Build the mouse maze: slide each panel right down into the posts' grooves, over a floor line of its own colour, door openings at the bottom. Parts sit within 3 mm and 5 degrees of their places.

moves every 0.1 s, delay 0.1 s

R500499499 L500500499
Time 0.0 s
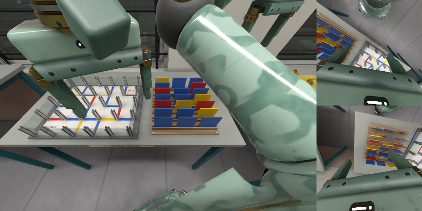C549 R570535335500600499407499462110e512511306 L482539284501600500407501463110e414494260 E478550

R500497499 L500497499501500500500e501491494
R501490498e502492498 L501490498e502483490
R501482497501500500500e503485496 L501482498e502484494
R501476497e504479494 L501476498e503483496
R500473499e505476493 L501474498e504478493
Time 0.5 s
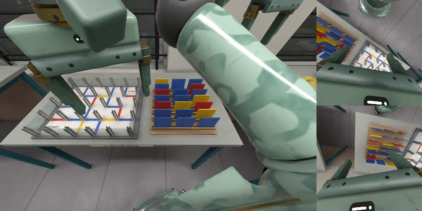C549 R569534336500600500407500462110e512511307 L482538286501600501407501463110e414493260 E478550

R500475500e505477494 L500475499e505473489
R501479500e504480495 L500478500e505472488
R501481500e504482495 L500481500e504473489
R500480500e504481495 L500480500e504474490
R499479500e504480495 L499479500e504474491
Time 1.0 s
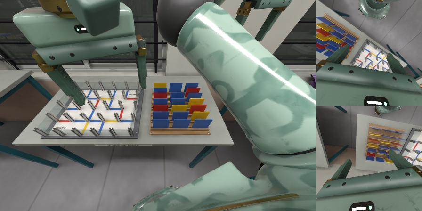C549 R567534342500600500407500462110e512511308 L480538291501600501407501463110e414491259 E478550

R499479500e504481496 L499479500e504475492
R500483500e503484497 L499483500499500500500e503479495
R500491501e502490498 L500490501e502486498
R500498501499500500500e501497500 L500497501
hold
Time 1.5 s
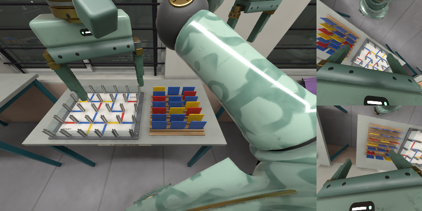C549 R565536346500600500407499462110e512513311 L478540295501600500407501463110e414490260 E478550

hold
hold
R500498499
B501500498
B503501490
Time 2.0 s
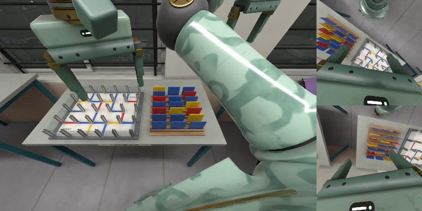C549 R565536346500600499407499462110e512513311 L478540295501600500407501463110e414490260 E478550

B506502478
B510504466
B513505455
B516505445
B519505437
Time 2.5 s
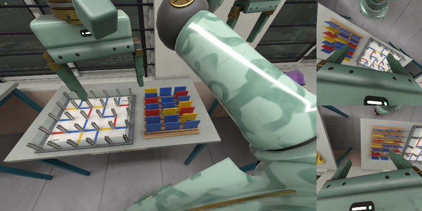C549 R565536346500600499407499462110e513513311 L478540295501600500407501463110e414490260 E478550

B521506430
B522507425
B523507422
B523506423
B523506424
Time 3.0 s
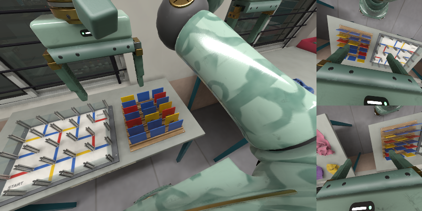C549 R565536346500600499407499462110e511513310 L478540295501600500407501463110e414490256 E478550

B522506426
B520506432
B517506440
B515505449
B512504459
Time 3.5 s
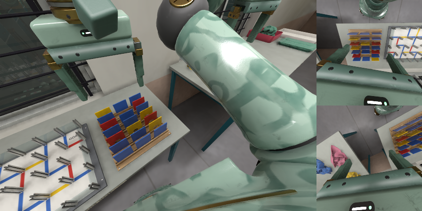C549 R565536346499600499407499462110e511513310 L478540295501600500407501463110e414490257 E478550

B509503471
B505502482
hold
hold
hold
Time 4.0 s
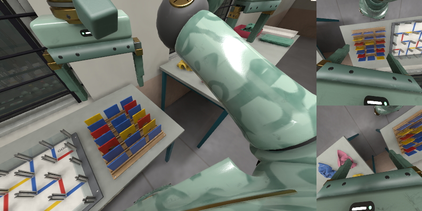C549 R565536346500600499407499462110e512513310 L478540295501600500407501463110e414490260 E478550

L500500500
hold
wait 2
E504500
E521499
E549499
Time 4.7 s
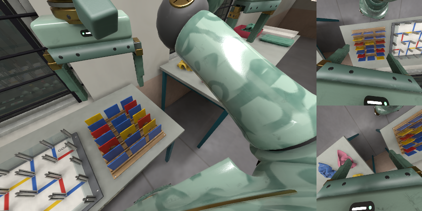C549 R566536346500600499407499463110e512513310 L478540295501600500407501463110e414490260 E478550

E583498
E613497
E635496
E644495
E640496
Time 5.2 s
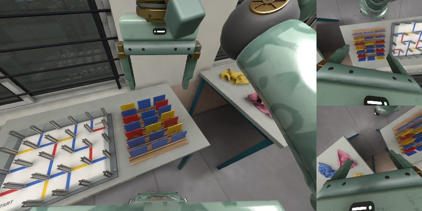C549 R609537308499600499400499505110e545513298 L508540299501600500400501506110e435490294 E503549

E623496
E594497
E558498
hold
hold
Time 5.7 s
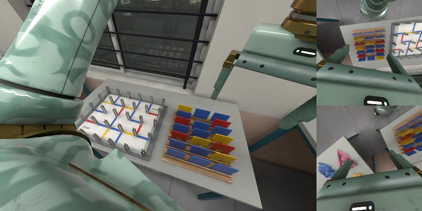C548 R634537232499600500421499562110e576514260 L546541283500600499422501562110e484491320 E538548

hold
hold
hold
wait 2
L501500501500501500500
L505501505499504499500
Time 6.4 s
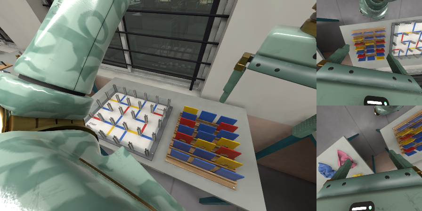C548 R634537227499600500424499565110e577514257 L548541281500600499424501566110e487491321 E541548

L511502511499509497500
L517504518498514495500
L521507525498518494500
L524511533499522493500
L526516540500523492500
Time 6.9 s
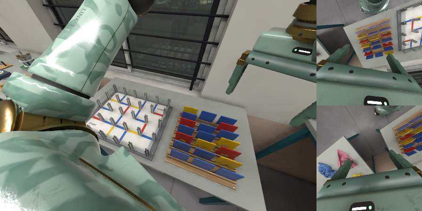C548 R634537227499600500424499565110e577514257 L556543290507600495443508582110e490499326 E541548

L525523548501524492500
L522531555503525493500
L516539560505525495500
L509547563506524497500
L500553563506522499500
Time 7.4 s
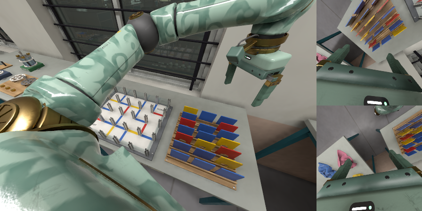C548 R634537227499600500424499565110e577514257 L568559319516598493486509599110e491522336 E541548

L491558560506521502500
L483560556506520504500
L477558548506518506500e488542503
L474553540505516507500e489538501
L474546531503513507500e490530500
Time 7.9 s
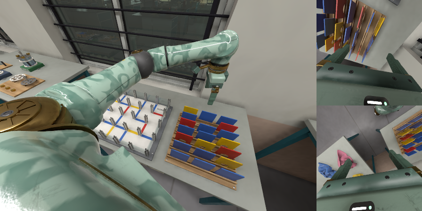C548 R634537226499600500424499565110e577514257 L560593350507600498525500597110e485550340 E541548

L477536523502510506500e491522499
L484524515502507504500
L491513507501504502500
L497503501501501501500
hold
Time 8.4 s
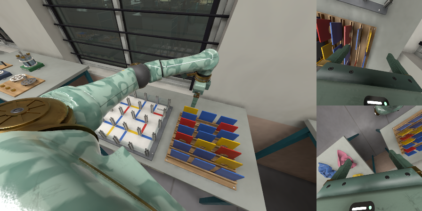C548 R634537227499600500424499565110e578514257 L552605358500600499536500593110e482557340 E541548

L500499499
hold
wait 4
L499505499500500500460
L499513499500500500460
L499524498499501499460
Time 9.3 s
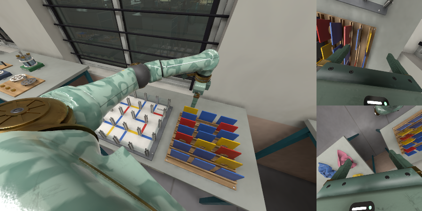C548 R634537227499600500424499565110e577514257 L552606357500600500536500593098e482557340 E541548

L500532498499501499460
L500532499500501500467
L500527499500500500488
L500527499500500499500
L500529499500500499494
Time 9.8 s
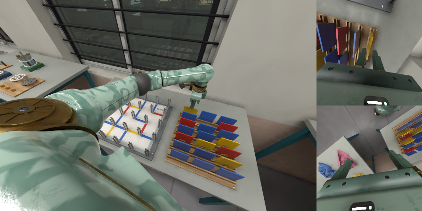C548 R634537227499600500424499565110e577514257 L552621357500600499536501593020e483565337 E541548

L499525499
L500517499
L500508500
hold
L499499500
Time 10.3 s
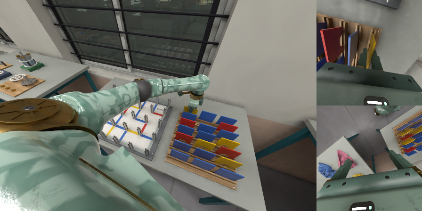C548 R634537227499600500424499565110e577514257 L553632357501600499536501593014e483570334 E541548

L499499500500500500486
hold
hold
hold
L500498499
L500493499
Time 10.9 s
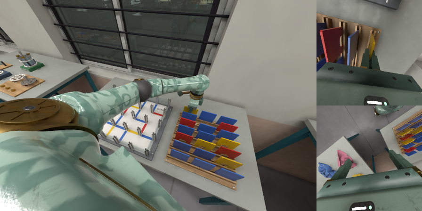C548 R634537227499600500424499565110e577514257 L552632357501600499536501593003e483570334 E541548

L499486499
L499474500
L500465499
L500458499
L499455500
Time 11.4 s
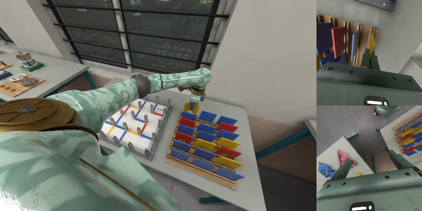C548 R634537227499600500424499565110e578514257 L552622357501600499537501593003e482566337 E541548

L494458502
L488464503
L478472506
L468479509
L457489512
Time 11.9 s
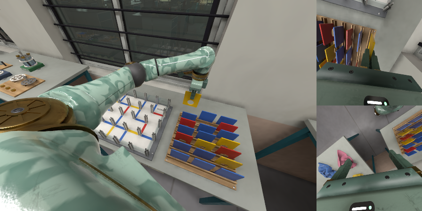C548 R634537227499600500424499565110e577514257 L545601359501600499537500593003e473555343 E541548

L450496514500500501500
L447500515
L446501515
L446500514
L446500514
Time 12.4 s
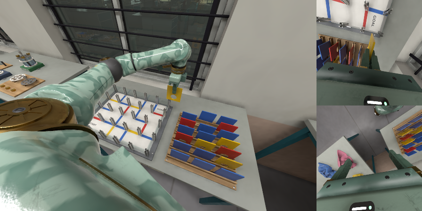C548 R634537227499600500424499565110e578514257 L522599366501600500537500593003e453554345 E541548

L447500515
L447500515
L447500514
L448500514
L447500514
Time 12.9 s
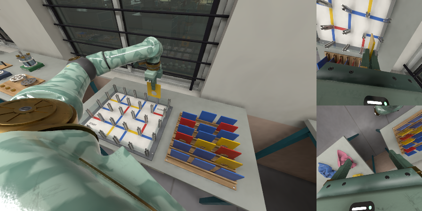C548 R634537227499600500424499565110e578514257 L493599374501600500537500593003e428552341 E541548

L447499515
L447499515
L448500514
L448499514500500501500
L447499514
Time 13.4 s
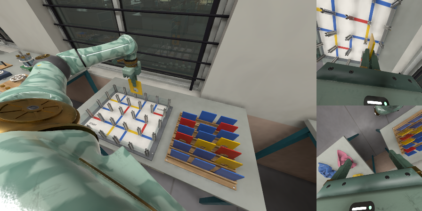C548 R634537227499600500424499565110e578514257 L465599382501600500537500593003e411547333 E541548

L447499515
L447500515
L447500514
L449499514
L455499512
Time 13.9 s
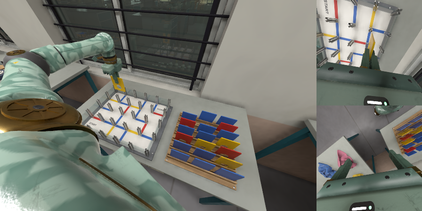C548 R634537227499600500424499565110e578514257 L437599390501600500537500593003e402541326 E541548

L463499510
L474499507
L484500504
L493500502500500501500
hold
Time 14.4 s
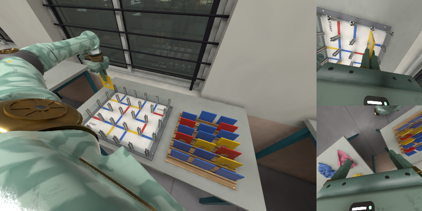C548 R634537227499600500424499565110e578514257 L419599395501600500537500593003e401540325 E541548

hold
L500499499
L500500499
L500503501500500499500
L501508503
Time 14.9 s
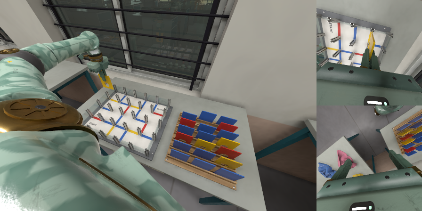C548 R634537227499600500424499565110e578514257 L419600396500600500537500593003e401540325 E541548

L500515502501500499500
L500521500
L500522499
L500521499
L500521499
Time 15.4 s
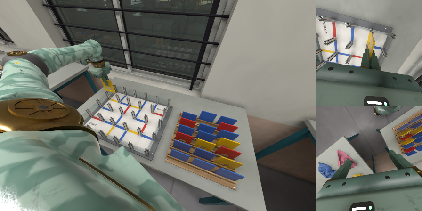C548 R634537227499600500424499565110e578514257 L419609396501600501537499593003e402542326 E541548

L500522499
L500525500
L500529500
L500530499
L500527499
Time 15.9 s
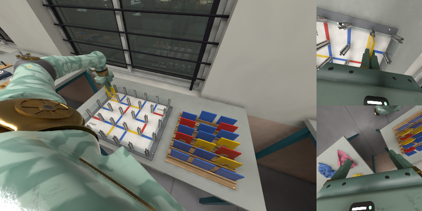C548 R634537227499600500424499565110e578514257 L419623396501600501536499593003e404546328 E541548

L499520499
L500513499
L499506499
hold
hold
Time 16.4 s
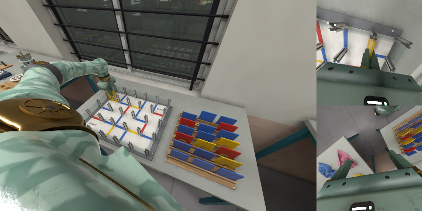C548 R634537227499600500424499565110e577514257 L419631397502600501536498593003e406550329 E541548

hold
L500502499499500500525
hold
hold
hold
L500493500
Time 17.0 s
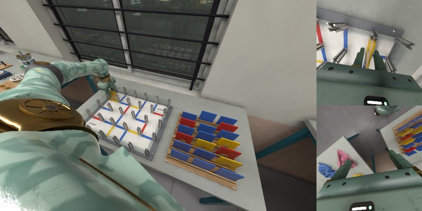C548 R634537227499600500424499565110e578514257 L419632396502600500536499593028e407551329 E541548

L500484500
L500475500
L500468500
L502468498
L507474495
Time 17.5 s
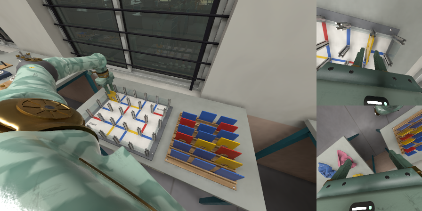C548 R634537227499600500424499565110e578514257 L419622396502600500536499593028e404547328 E541548

L515483490
L524492485
L533498480
L541500475500500500500
L546500472
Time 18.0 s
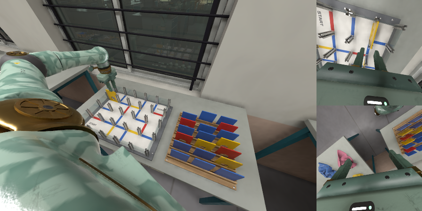C548 R634537227499600500424499565110e578514257 L431614389501600500536499593028e401541325 E541548

L548500471
L548500472
L547500472
L548500471
L548500471
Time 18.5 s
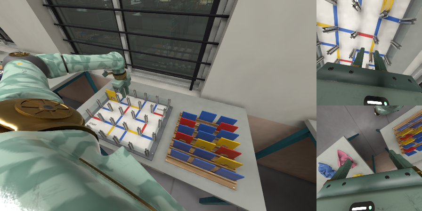C548 R634537227499600500424499565110e578514257 L454614375501600501536499593028e402543326 E541548

L547499472e518514513
L547499472e521514514
L547500472
L547500472
L548499472
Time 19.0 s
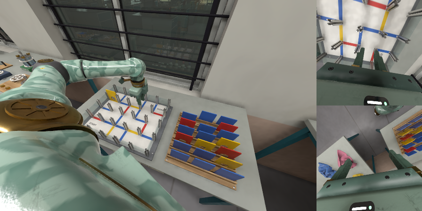C548 R634537227499600500424499565110e578514257 L480614360501600500536500593028e412551333 E541548

L547500471
L547500471
L547499472
L547500472
L547500471
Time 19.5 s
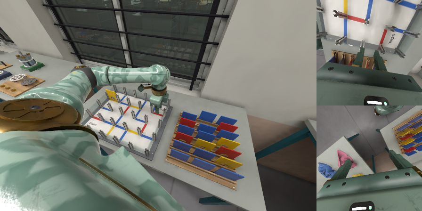C548 R634537227499600500424499565110e578514257 L505614345500600500536500593028e433560340 E541548

L547500472
L547501472
L543503474
L537505477
L528505483
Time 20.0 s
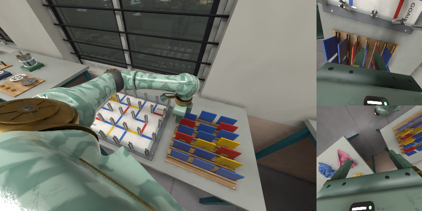C548 R634537227499600500424499565110e577514257 L532616328500600500536500593028e463565342 E541548

L519504488
L510502493
L504500497
hold
hold
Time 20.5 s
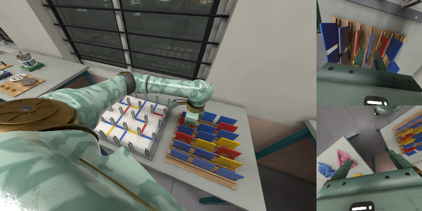C548 R634537227499600500424499565110e577514257 L539617324500600499536501593028e469566341 E541548

hold
hold
L499510501
L499520501500500500492
L499527500
L499528500500500500494
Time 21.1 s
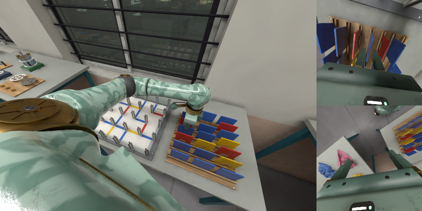C548 R634537227499600500424499565110e578514257 L539623324500600499536501593020e468569340 E541548

L499523500
L500516500
L500508500
hold
hold
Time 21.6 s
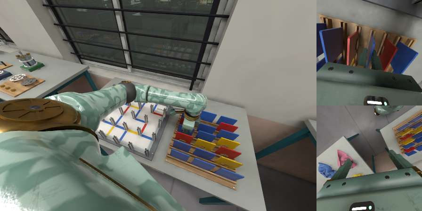C548 R634537227499600500424499565110e578514257 L539632325500600499536501593014e468575337 E541548

L500499499500500499486
hold
L499500500500500500500
L499500500
L500499500
L500493500
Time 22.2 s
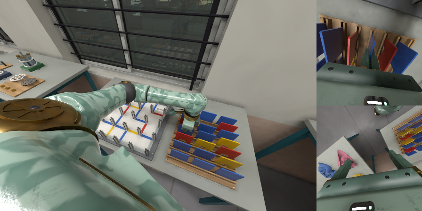C548 R634537227499600500424499565110e578514257 L539632325500600499536500593003e467575337 E541548

L500486500
L500475499
L500465499
L500458500
L499456500
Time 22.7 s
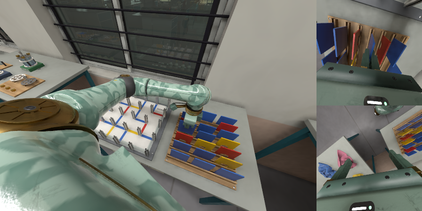C548 R634537227499600500424499565110e577514257 L539620324501600499536500593003e468569340 E541548

L494459502e498476509
L488464505
L479471508
L469479512
L459489515
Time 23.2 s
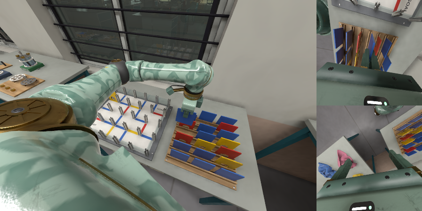C548 R633537226499600500424499565110e577513257 L532601327501600500537500593003e464556344 E541548

L452496518
L449500519
L449500520
L449500520
L448500519
